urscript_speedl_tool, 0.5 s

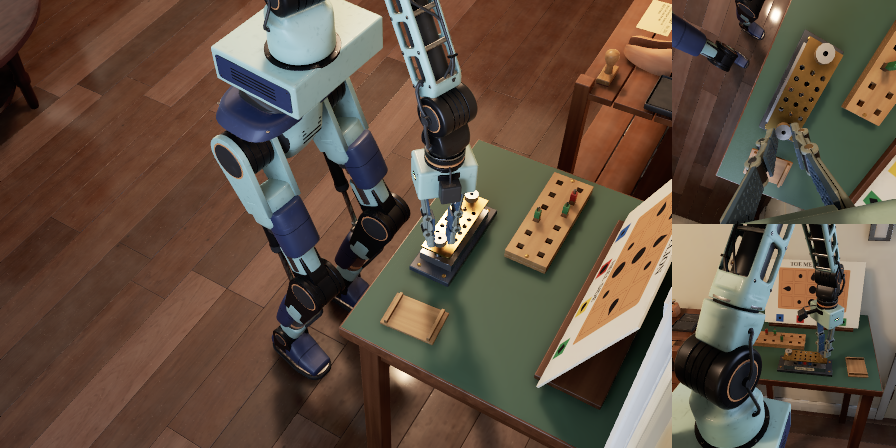R 112 1083 881, 0 100 -3, 99 1 15, 23. Base. Camera 1163, -5 76 64, 100 6 0

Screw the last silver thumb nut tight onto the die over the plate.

speedl(in_tool([0.008, -0.007, 0.001, 0.00, 0.00, 0.00]), a=5)
rq_move(227)
set_base([0.000, 0.000, 0.000])
